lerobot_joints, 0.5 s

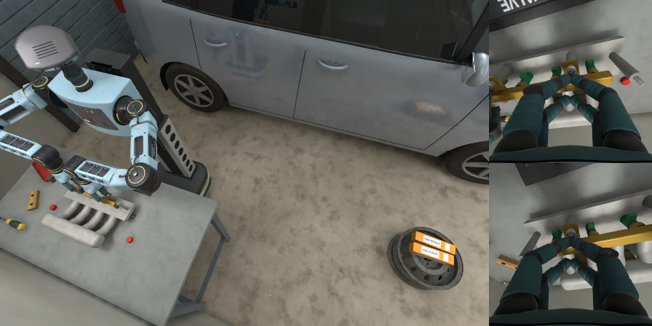R joints 92 36 -102 127 -107 83 -164, 379 -87 960, 20 -5 -98, 24 97 0, 0, tips 18 -6 130, 19 6 131, -19 6 131, -19 -6 131. L joints 86 37 -96 126 -110 82 167, 382 66 961, 20 -5 -98, 24 97 0, 0, tips 18 7 131, 19 -6 131, -19 -7 131, -19 6 131. Torso joints 740. Base. Camera 501 870 1950, -42 -21 -88, -33 94 -6
{"right_j1.pos": 92.0, "right_j2.pos": 36.2, "right_j3.pos": -102.1, "right_j4.pos": 126.7, "right_j5.pos": -107.0, "right_j6.pos": 83.5, "right_j7.pos": -163.5, "right_grip.pos": 0, "right_thumb_x.pos": 18.4, "right_thumb_y.pos": -6.5, "right_thumb_z.pos": 130.2, "right_index_x.pos": 18.6, "right_index_y.pos": 6.4, "right_index_z.pos": 130.7, "right_middle_x.pos": -18.6, "right_middle_y.pos": 6.5, "right_middle_z.pos": 130.7, "right_ring_x.pos": -18.6, "right_ring_y.pos": -6.3, "right_ring_z.pos": 130.8, "left_j1.pos": 85.8, "left_j2.pos": 37.2, "left_j3.pos": -96.3, "left_j4.pos": 126.3, "left_j5.pos": -109.7, "left_j6.pos": 82.1, "left_j7.pos": 167.2, "left_grip.pos": 0, "left_thumb_x.pos": 18.4, "left_thumb_y.pos": 6.8, "left_thumb_z.pos": 130.7, "left_index_x.pos": 18.6, "left_index_y.pos": -6.0, "left_index_z.pos": 131.0, "left_middle_x.pos": -18.6, "left_middle_y.pos": -6.5, "left_middle_z.pos": 130.9, "left_ring_x.pos": -18.6, "left_ring_y.pos": 6.3, "left_ring_z.pos": 131.0, "t1.pos": 740.1, "forward.pos": 0.0, "left.pos": 0.0, "turn_left.pos": 0.0}

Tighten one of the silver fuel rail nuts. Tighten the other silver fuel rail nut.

{"right_j1.pos": 88.2, "right_j2.pos": 32.7, "right_j3.pos": -100.6, "right_j4.pos": 122.3, "right_j5.pos": -105.0, "right_j6.pos": 90.4, "right_j7.pos": -127.4, "right_grip.pos": 0, "right_thumb_x.pos": 18.3, "right_thumb_y.pos": 1.6, "right_thumb_z.pos": 126.5, "right_index_x.pos": 18.6, "right_index_y.pos": -6.1, "right_index_z.pos": 124.5, "right_middle_x.pos": -18.6, "right_middle_y.pos": -6.0, "right_middle_z.pos": 124.1, "right_ring_x.pos": -18.6, "right_ring_y.pos": 6.2, "right_ring_z.pos": 124.3, "left_j1.pos": 86.7, "left_j2.pos": 39.7, "left_j3.pos": -99.3, "left_j4.pos": 125.2, "left_j5.pos": -105.9, "left_j6.pos": 72.4, "left_j7.pos": 126.5, "left_grip.pos": 0, "left_thumb_x.pos": 18.3, "left_thumb_y.pos": -0.9, "left_thumb_z.pos": 126.5, "left_index_x.pos": 18.6, "left_index_y.pos": 6.8, "left_index_z.pos": 124.0, "left_middle_x.pos": -18.6, "left_middle_y.pos": 6.0, "left_middle_z.pos": 123.8, "left_ring_x.pos": -18.6, "left_ring_y.pos": -6.7, "left_ring_z.pos": 123.9, "t1.pos": 740.9, "forward.pos": 0.0, "left.pos": 0.0, "turn_left.pos": 0.0}
